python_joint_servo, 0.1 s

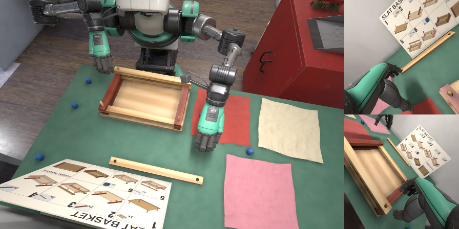R joints 147 57 -81 125 95 -87 55, 487 -114 936, -2 0 -100, 96 28 -2, 53, tips 15 13 124, 21 81 125, 4 81 125, -12 81 122, -28 84 109. L joints 135 39 -84 58 86 -76 11, 760 279 929, -1 0 -100, -99 14 1, 90, tips 15 6 124, 22 -100 126, 4 -99 125, -13 -100 122, -28 -99 105. Torso joints 41. Base. Camera 1012 198 1511, -48 -4 -88, -10 99 1
right.servo_j([2.571, 0.987, -1.412, 2.174, 1.660, -1.520, 0.958])
right.gripper.move(0.053)
right.move_thumb(0.015, 0.013, 0.124)
right.move_index(0.021, 0.081, 0.125)
right.move_middle(0.004, 0.081, 0.125)
right.move_ring(-0.012, 0.081, 0.122)
right.move_little(-0.028, 0.084, 0.109)
left.servo_j([2.353, 0.686, -1.472, 1.011, 1.499, -1.333, 0.197])
left.gripper.move(0.090)
left.move_thumb(0.015, 0.006, 0.124)
left.move_index(0.022, -0.100, 0.126)
left.move_middle(0.004, -0.099, 0.125)
left.move_ring(-0.013, -0.100, 0.122)
left.move_little(-0.028, -0.099, 0.105)
torso.move(0.041)
base.move(0.000, 0.000, 0.000)

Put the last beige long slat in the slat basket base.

right.servo_j([2.551, 1.129, -1.389, 2.181, 1.707, -1.502, 0.770])
right.gripper.move(0.056)
right.move_thumb(0.015, 0.011, 0.124)
right.move_index(0.021, 0.082, 0.125)
right.move_middle(0.004, 0.082, 0.125)
right.move_ring(-0.012, 0.083, 0.122)
right.move_little(-0.028, 0.085, 0.109)
left.servo_j([2.361, 0.593, -1.520, 0.952, 1.511, -1.295, 0.234])
left.gripper.move(0.096)
left.move_thumb(0.015, 0.009, 0.124)
left.move_index(0.022, -0.103, 0.126)
left.move_middle(0.004, -0.103, 0.125)
left.move_ring(-0.013, -0.104, 0.122)
left.move_little(-0.028, -0.102, 0.104)
torso.move(0.040)
